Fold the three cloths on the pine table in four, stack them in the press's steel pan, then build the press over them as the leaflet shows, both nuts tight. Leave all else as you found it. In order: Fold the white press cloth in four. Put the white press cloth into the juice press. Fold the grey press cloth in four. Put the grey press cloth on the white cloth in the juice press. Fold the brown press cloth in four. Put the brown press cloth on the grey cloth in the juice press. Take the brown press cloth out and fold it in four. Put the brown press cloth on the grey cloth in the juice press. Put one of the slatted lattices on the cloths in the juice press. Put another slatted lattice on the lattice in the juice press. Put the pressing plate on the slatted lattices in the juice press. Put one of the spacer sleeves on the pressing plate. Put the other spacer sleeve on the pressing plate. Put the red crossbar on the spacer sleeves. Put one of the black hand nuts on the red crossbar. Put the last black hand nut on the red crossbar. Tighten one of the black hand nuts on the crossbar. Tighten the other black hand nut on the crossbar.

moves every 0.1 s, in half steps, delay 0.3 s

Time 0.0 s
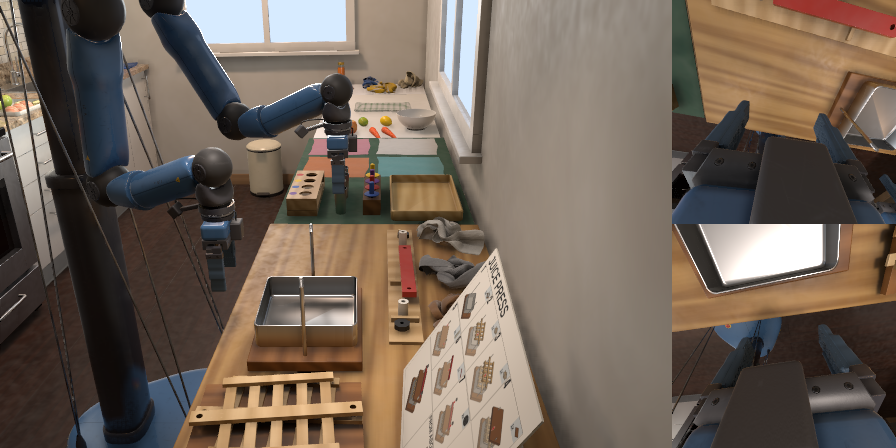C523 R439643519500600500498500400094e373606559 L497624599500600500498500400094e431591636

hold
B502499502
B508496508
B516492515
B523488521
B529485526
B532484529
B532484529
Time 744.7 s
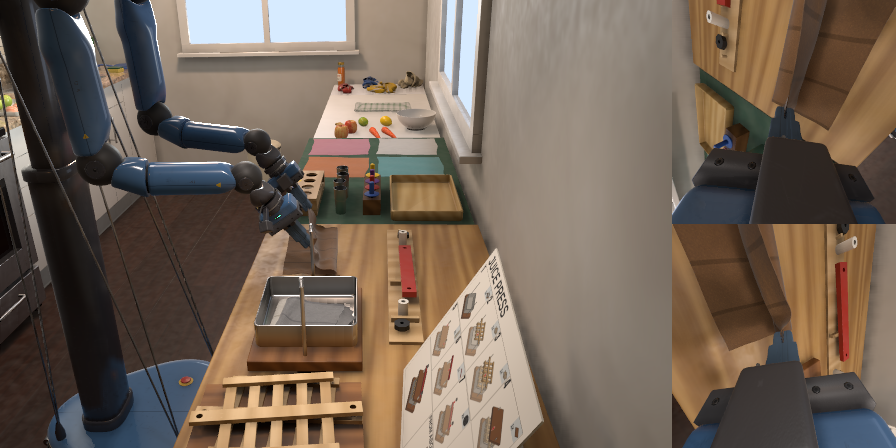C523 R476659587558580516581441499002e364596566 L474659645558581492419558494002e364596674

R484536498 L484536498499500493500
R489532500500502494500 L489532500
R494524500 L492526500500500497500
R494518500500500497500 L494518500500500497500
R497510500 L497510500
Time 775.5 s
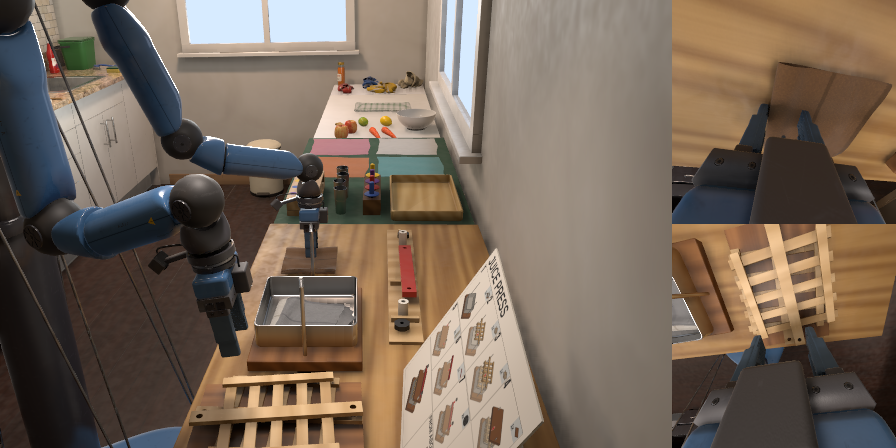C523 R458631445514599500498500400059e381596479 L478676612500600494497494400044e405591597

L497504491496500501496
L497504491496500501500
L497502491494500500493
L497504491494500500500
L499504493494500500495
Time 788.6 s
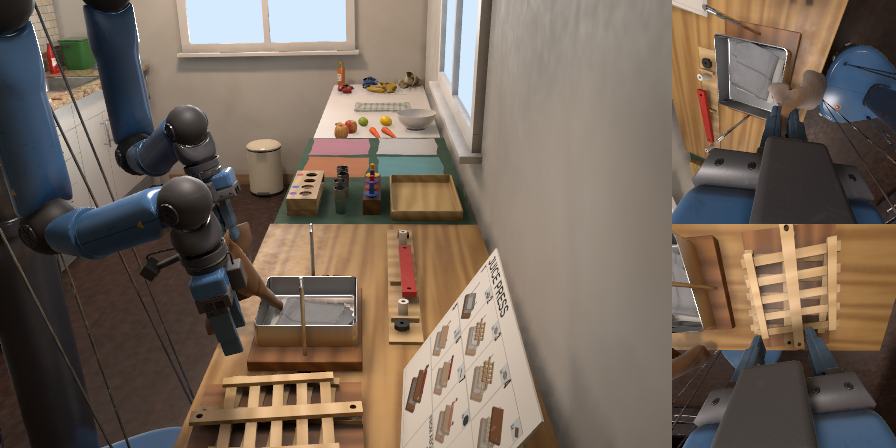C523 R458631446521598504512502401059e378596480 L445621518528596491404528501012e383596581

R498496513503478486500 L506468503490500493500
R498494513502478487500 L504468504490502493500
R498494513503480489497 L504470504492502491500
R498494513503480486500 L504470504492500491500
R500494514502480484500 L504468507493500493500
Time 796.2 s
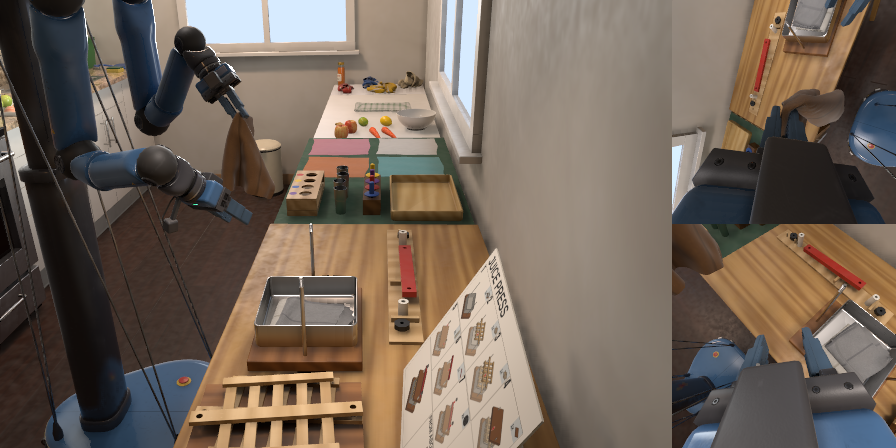C523 R444624552553567552578485439050e352595574 L440584612555575463417556492012e365596672

R508500526520486486500 L530478502
R507500527520486486500 L531478501500498497500
R507502527521484485500 L531480501501498496500
R507502527521484485500 L530480502
R507500527521486488500 L530480502500500497500
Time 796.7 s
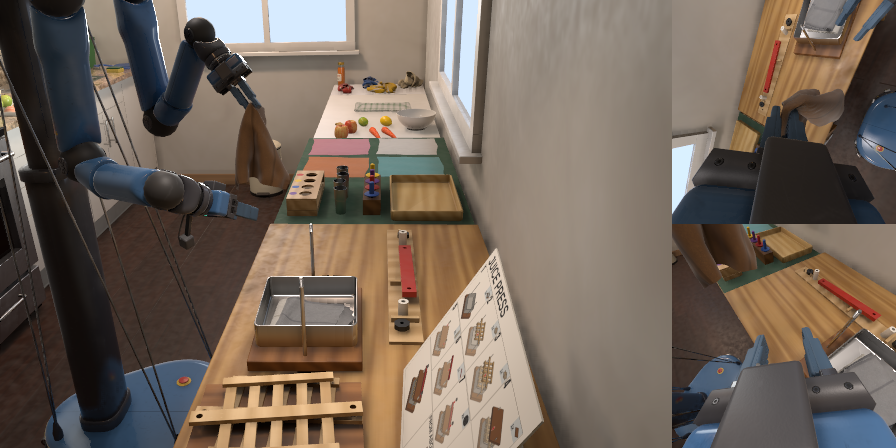C523 R446625559552548570584485448050e355596571 L449578612557574464419558491012e373595666

R507500527523488492500 L530482502500500497500
R508500526526490495500 L528482503500498497500
R507500527527490496500 L528482503501498496500
R507500527527490496500 L530482502
R505500526527490496500 L528484503500500497500
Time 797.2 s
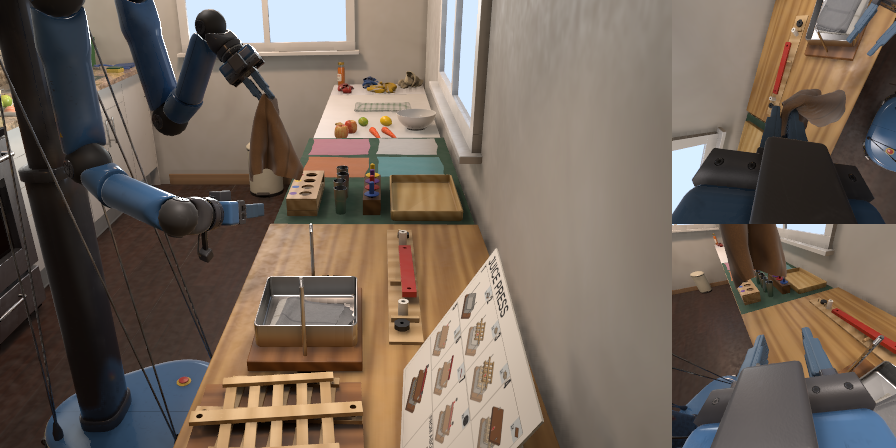C523 R448625567546526585589485457050e360596567 L457573613559573465421560491012e381593661

R507500527527492496500 L530484505499500496500
R507500527527492496500 L530482505
R507498527527490496500 L528484506500498497500
R507498527527490496500 L528484506501498496500
R507500527527492496500 L528486506
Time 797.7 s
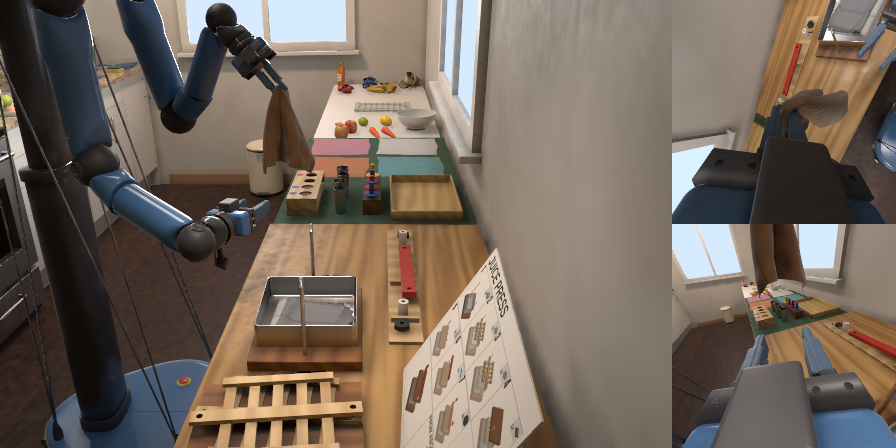C523 R450625575538500592592493462050e365596563 L465568614562571466423563490012e388591658

R507500524523492498500 L527486505500500497500
R504500521520492498500 L521488505500500497500
R504498516517494497500 L515492505
R503498511513496499500 L511494503
hold
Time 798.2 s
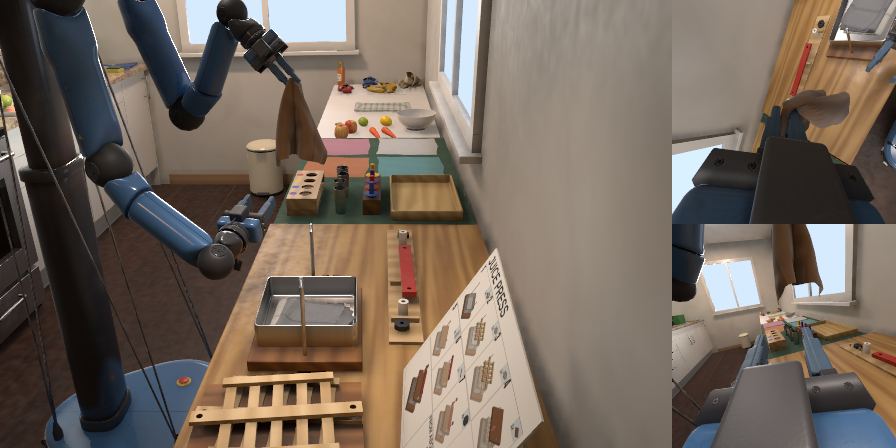C523 R452625582529474592595499470050e376594558 L473564615564569467425565490012e395589657

R499500501 L500498500
hold
hold
hold
hold
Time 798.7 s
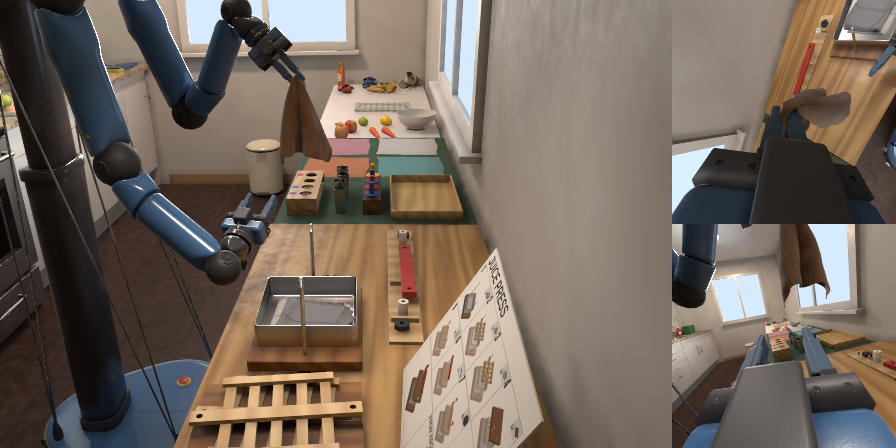C523 R452625584527469591596500471050e379594557 L475563616564569467425565490012e396588656

hold
hold
L499500499
hold
hold
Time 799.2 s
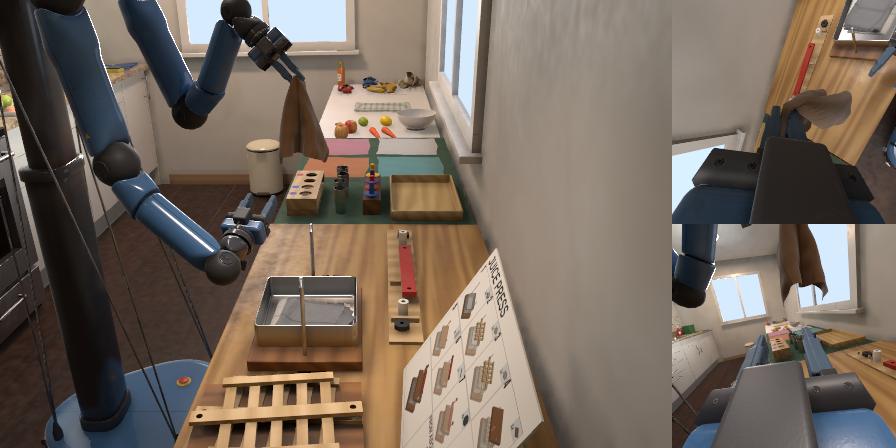C523 R452625584527469591596500471050e379594557 L475564616564569467425565490012e396588656

hold
hold
hold
hold
hold
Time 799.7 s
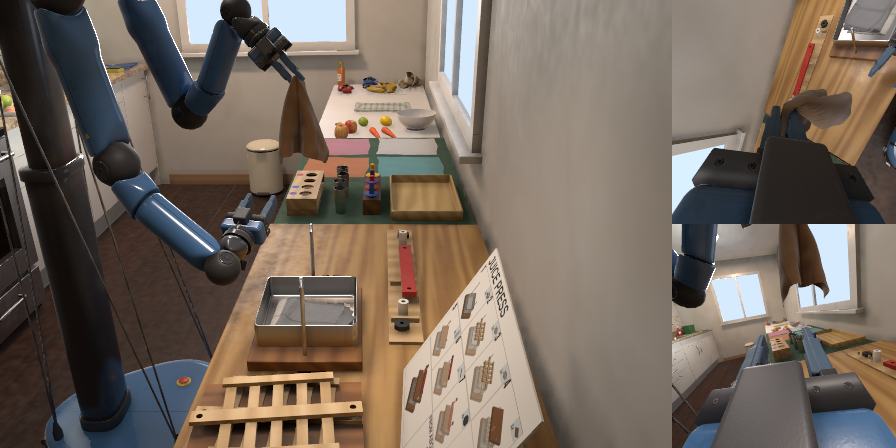C523 R452625584527469591596500471050e379594557 L475564615564569467425565490012e396588656

hold
hold
hold
hold
hold
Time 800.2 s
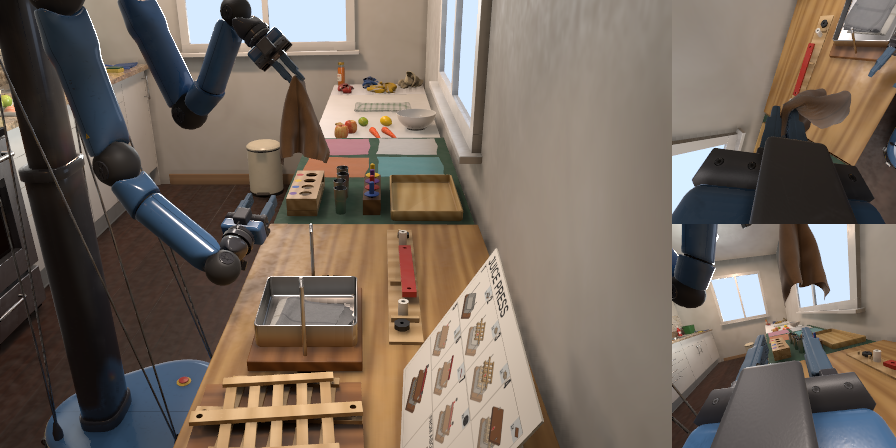C523 R452625584527469591596500471050e379594557 L475564615564569467425565490012e396588656

hold
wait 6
R505494514504500499500
R511490528509500497497
R515486541511498497500
R518482547514498495500
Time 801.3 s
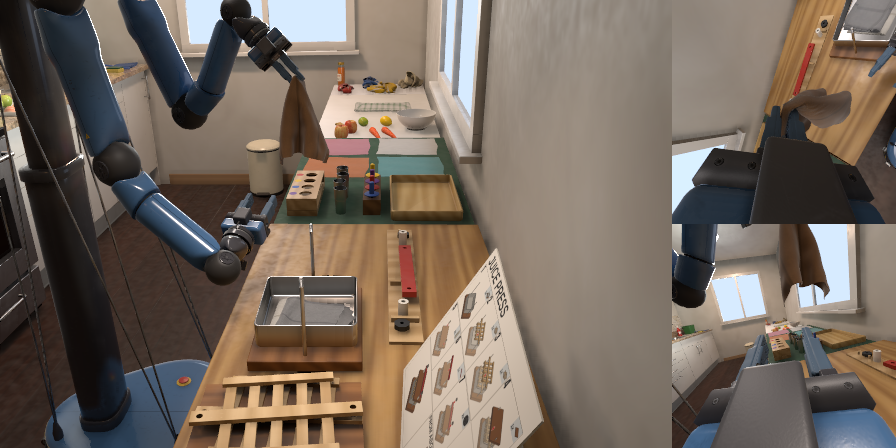C523 R452625584527469591596500471050e379594557 L475564615564569467425565490012e396588656

R519478551517500495500
R519476551517500495495
R515476547517498495500
R513476543516498496497
R513478540510500499500
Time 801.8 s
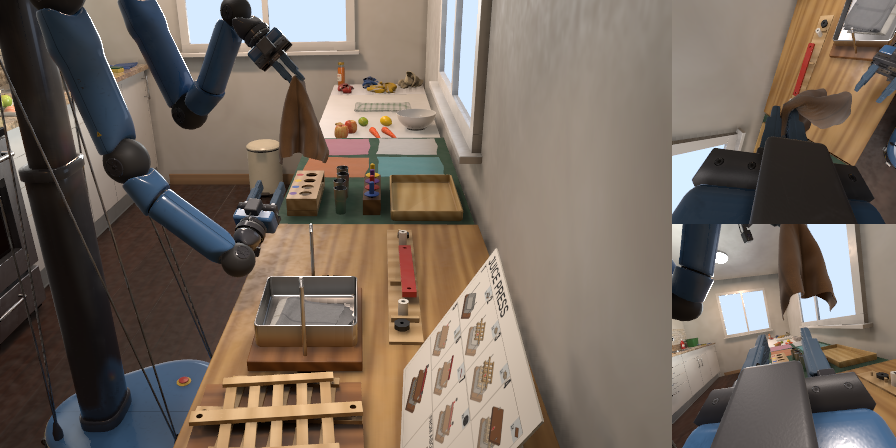C523 R457620598524454585596500472042e385593561 L475564616564569467425565490012e396588656

R512478538504500499497
R511478537
R508478534500500500497
R507480530
R505482523
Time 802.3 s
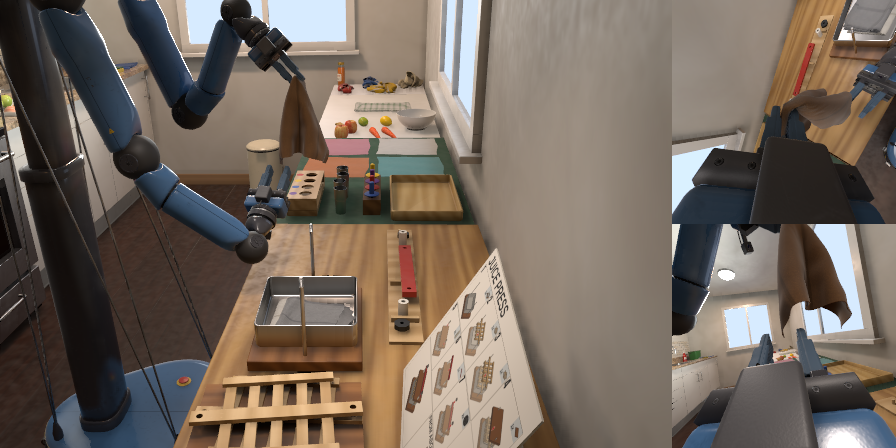C523 R461614608522446581596500473036e388592564 L475564615564569467425565490012e396588656

R504486516
R503492509
R501496504
hold
hold
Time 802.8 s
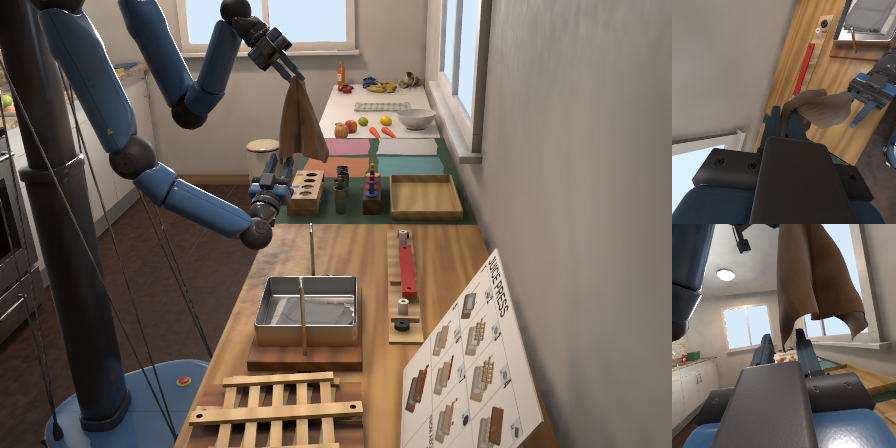C523 R462609615523447582596500473033e385593566 L475564616564569467425565490012e396588656

R500500500500500500467
hold
hold
hold
hold
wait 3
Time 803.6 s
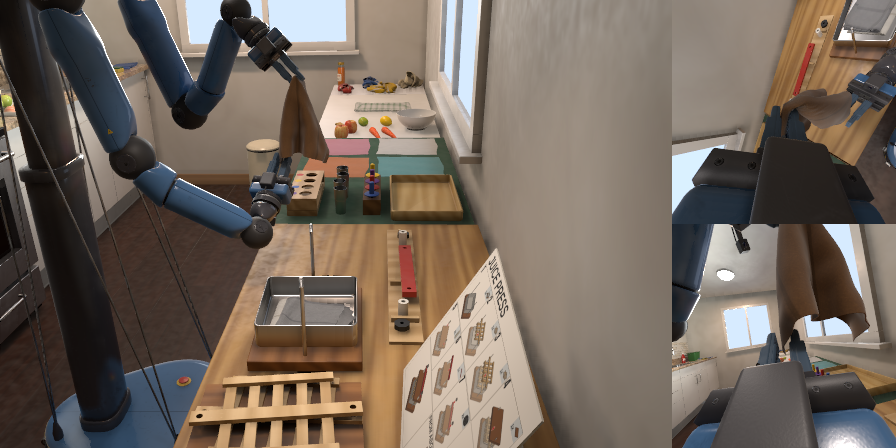C523 R463609615523447582596500473006e385593566 L475564616564569467425565490012e396588656

hold
R500498500
hold
hold
hold
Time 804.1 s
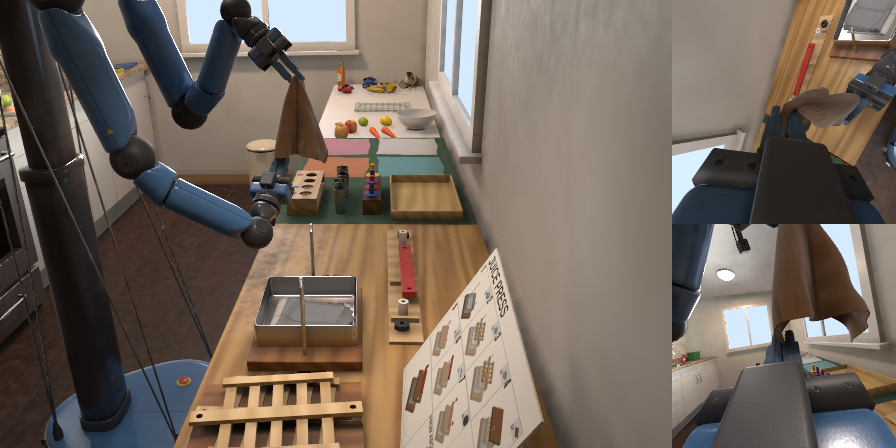C523 R463609616523447582596500473005e385593566 L475564616564569467425565490012e396588656

hold
hold
hold
hold
hold
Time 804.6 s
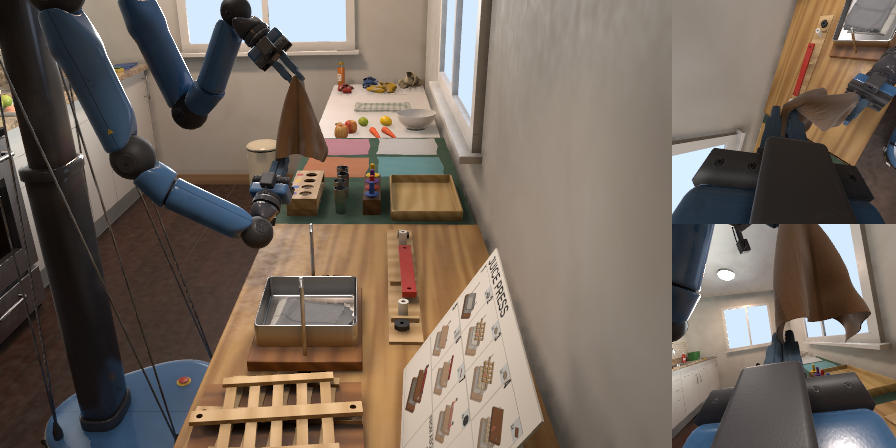C523 R463609615522447582596500473005e385593566 L475564615564569467425565490012e396588656

hold
hold
hold
hold
hold
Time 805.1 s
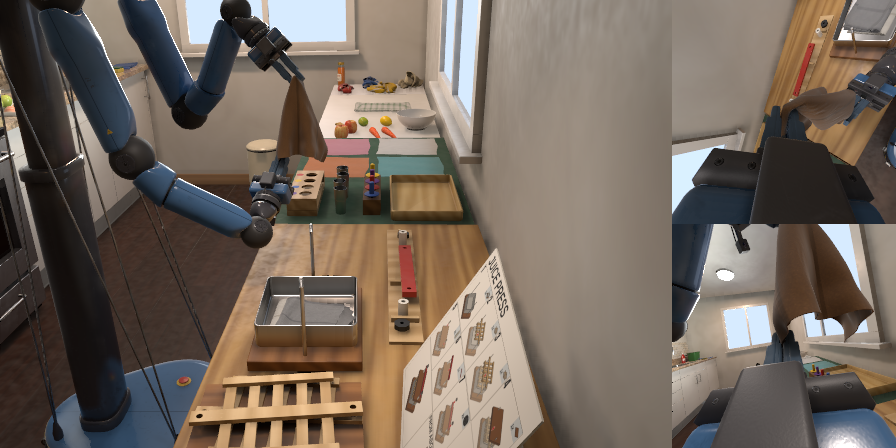C523 R463609615523447581596500473005e385593566 L475564616564569467425565490012e396588656

hold
hold
hold
hold
hold
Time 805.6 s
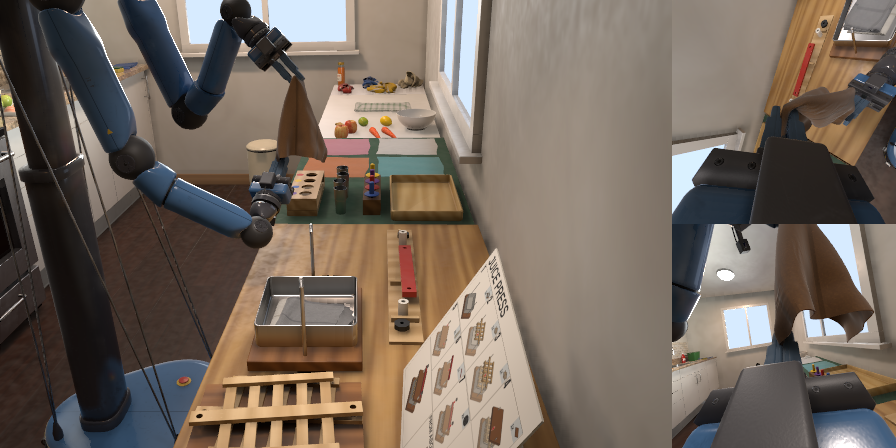C523 R463609616523447581596500473005e385593566 L475564616564569467425565490012e396588656

hold
hold
hold
hold
hold
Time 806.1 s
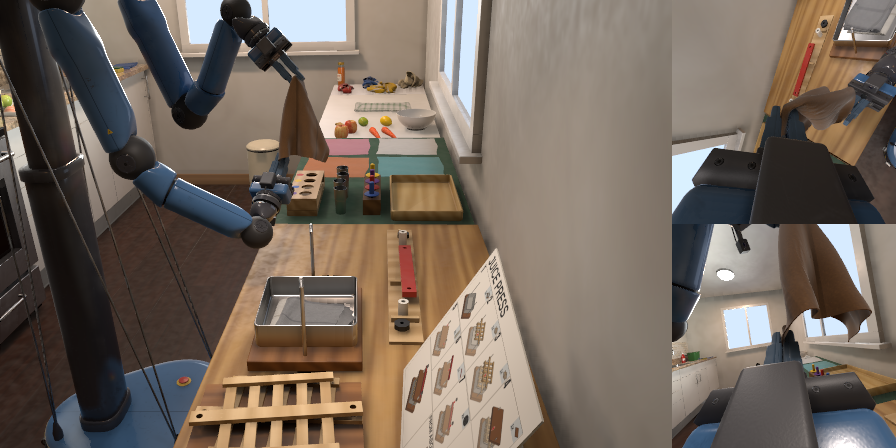C523 R463609616522447582596500473005e385593566 L475564616564569467425565490012e396588656

hold
hold
hold
hold
hold
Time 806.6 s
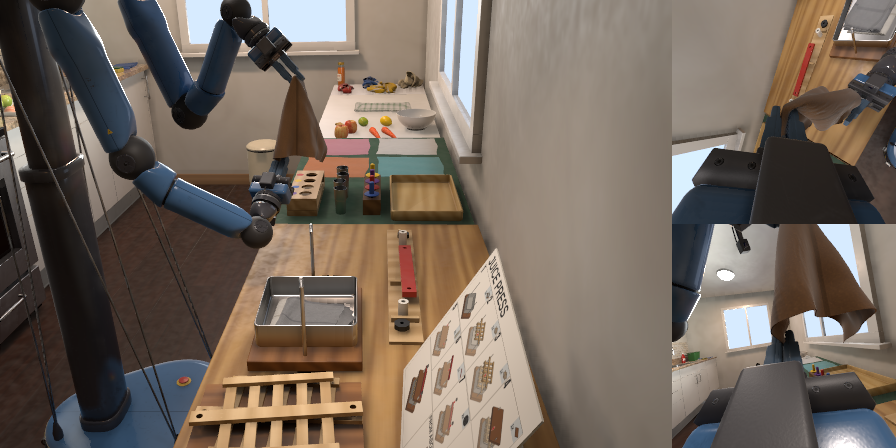C523 R463609616523447581596500473005e385593566 L475564615564569467425565490012e396588656

hold
hold
hold
hold
hold
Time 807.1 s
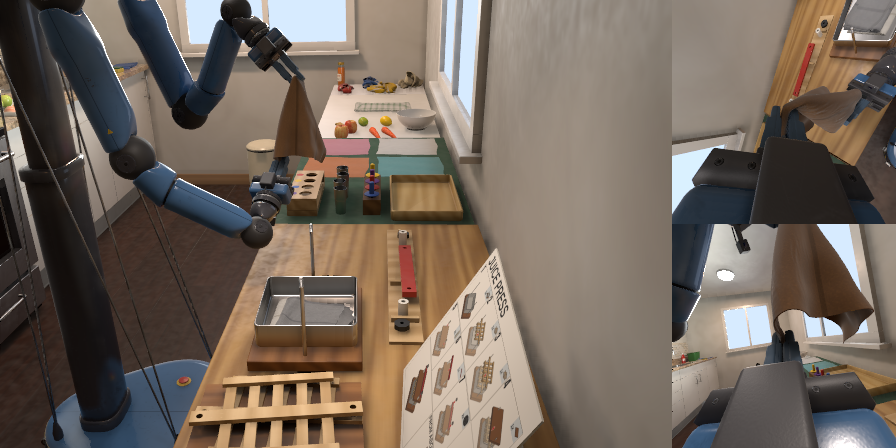C523 R463609615522447582596500473005e385593566 L475564615564569467425565490012e396588656

hold
hold
hold
hold
hold
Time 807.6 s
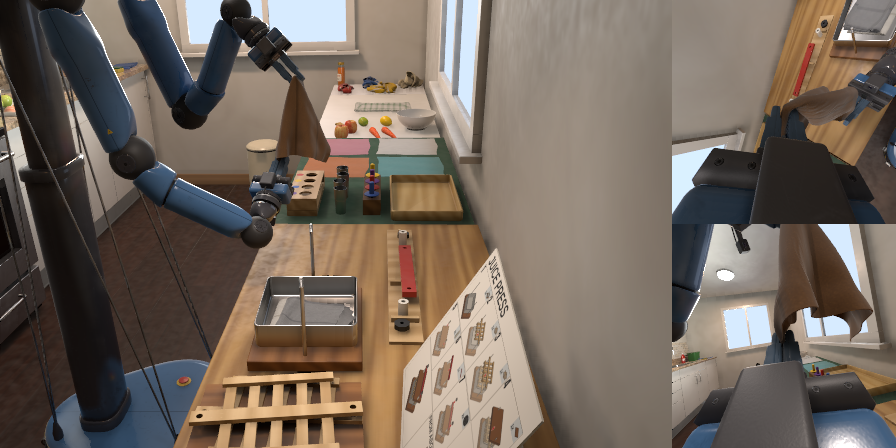C523 R463609616523447582596500473005e385593566 L475564616564569467425565490012e396588656

hold
hold
hold
hold
hold
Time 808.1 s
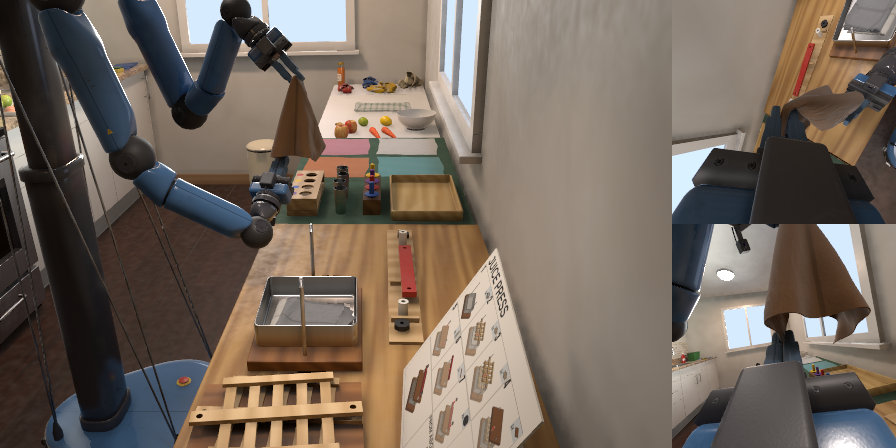C523 R463609615523447581596500473005e385593566 L475564615564569467425565490012e396588656

hold
hold
hold
hold
hold
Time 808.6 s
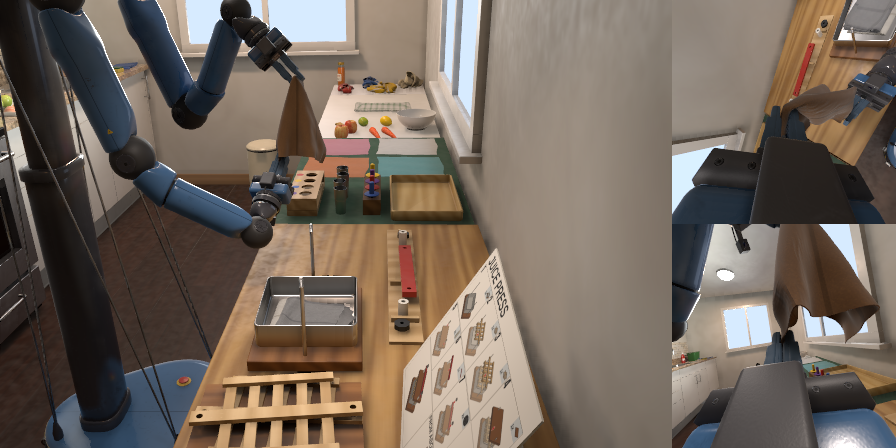C523 R463609616523447581596500473005e385593566 L475564616564569467425565490012e396588656

hold
hold
R497500500
hold
hold
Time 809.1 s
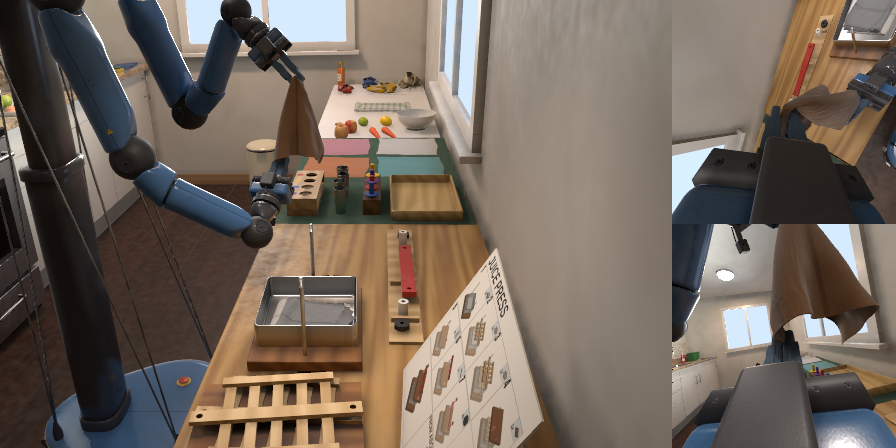C523 R463609616523447581596500473006e385593566 L475564615564569467425565490012e396588656

hold
hold
hold
hold
hold
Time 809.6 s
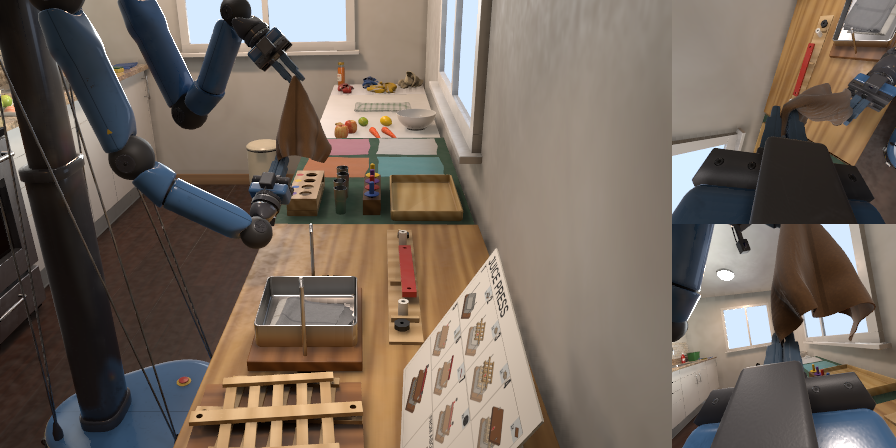C523 R463609615523447582596500473005e385593566 L475564615564569467425565490012e396588656

hold
hold
hold
hold
hold
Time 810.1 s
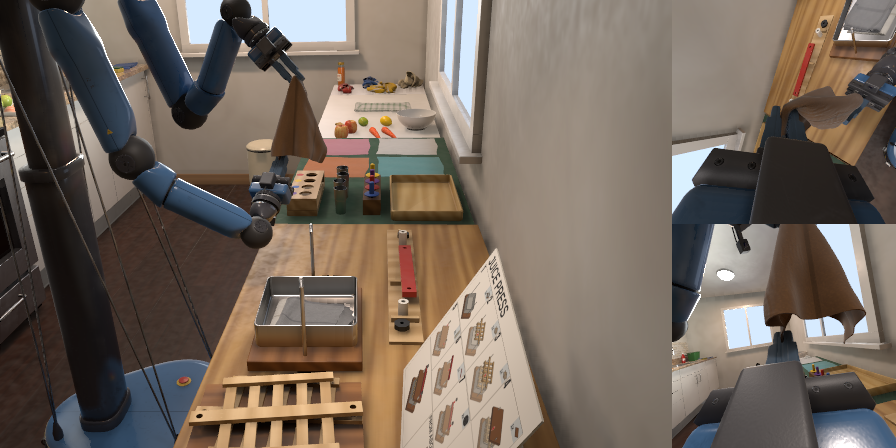C523 R463609615523447581596500473002e385593566 L475564615564569467425565490012e396588656

hold
hold
hold
hold
hold
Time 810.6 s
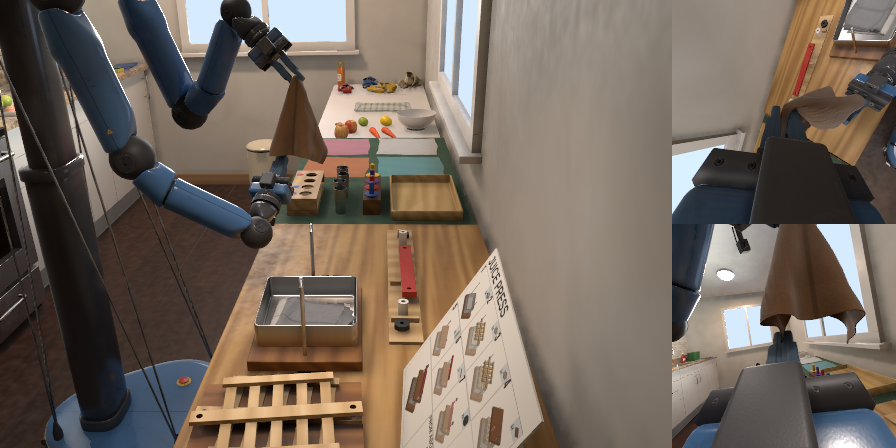C523 R463609615523447582596500473002e385593566 L475564616564569467425565490012e396588656

hold
hold
hold
hold
hold
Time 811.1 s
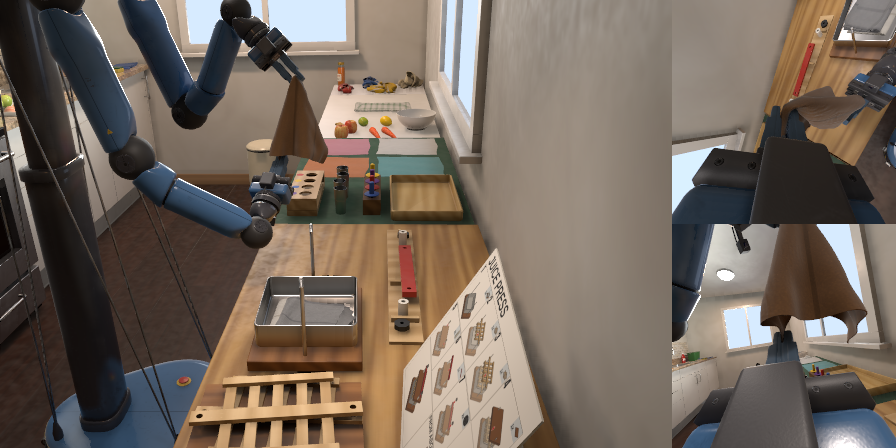C523 R463609615523447582596500473002e385593566 L475564615564569467425565490012e396588656

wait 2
R500494497493502501500 L500500508497500500500
R502486493484502501500 L503502517496502501500
R504480490477504502500 L504504524494502503500
R504476487473506504500 L504506530493502501500
R503474486472506505500 L505506531491504503500
R506472486469506505500 L505506531490504504500
R507472485467506504500 L505508531491504506500
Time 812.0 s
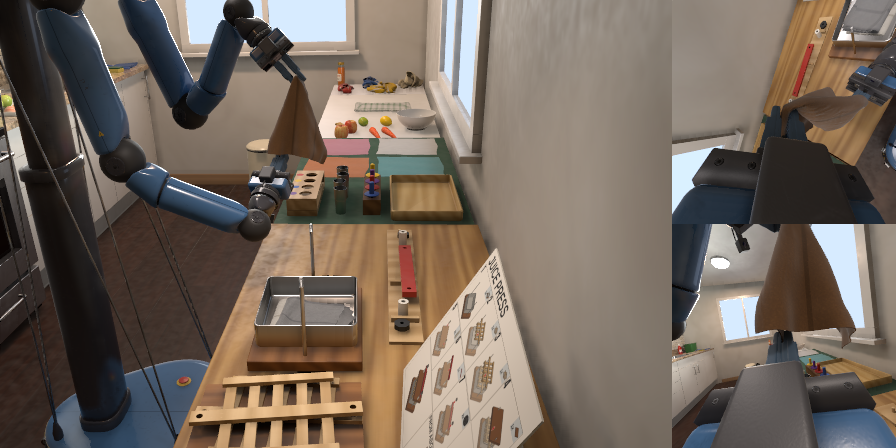C523 R463606614525456586596498472002e378595565 L476564619563569464424564489012e396589659

R509472486467506504500 L507510530493504504500
R507472487467506504500 L507510527491504503500
R509472489467506504500 L507508524490504504500
R510472490469506499500 L505510523491504506500
R509472492469508497500 L505512520493504507500
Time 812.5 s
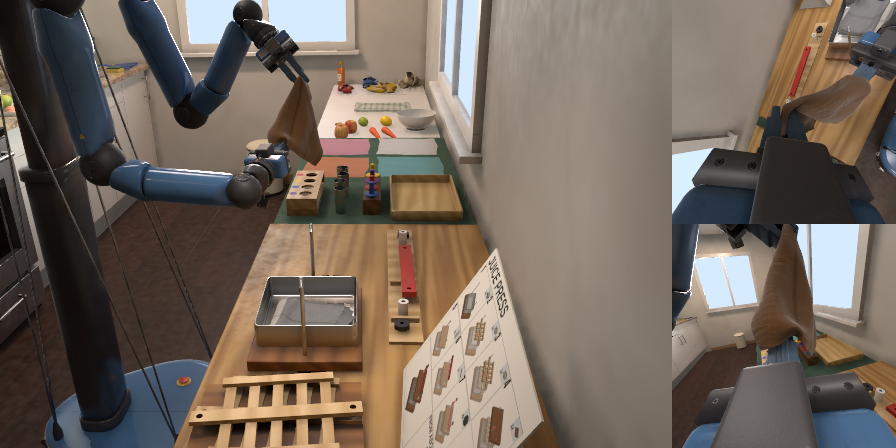C523 R465599610531485594594493468002e368596565 L477567627559568456421561487012e395590665

R509470492468508495500 L505512520493504507500
R511470492469508494500 L507512521493502507500
R514468492469510494500 L505514520493502507500
R513468490469510494500 L505514520493504507500
R513468490468508495500 L505514520491504506500
